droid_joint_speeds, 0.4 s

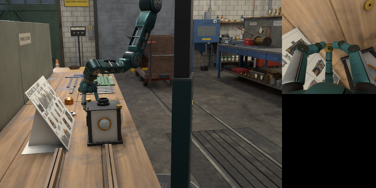R joints -59 21 74 -40 -96 -90, 354 315 90, 0 -1 -100, -81 58 0, 19, tips 0 -18 152, 15 9 152, -16 9 152. Torso joints 827. Base. Camera -270 1666 517, 23 -94 -23, -97 -24 -1

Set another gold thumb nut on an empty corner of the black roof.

[0.01, -0.01, 0.01, 0.00, 0.00, -0.01, 0.97, 0.000, 0.000, 0.000, 0.000, 0.000, 0.000, 0.000, 0.000, 0.000, 0.000, 0.000, 0.000, -0.273]
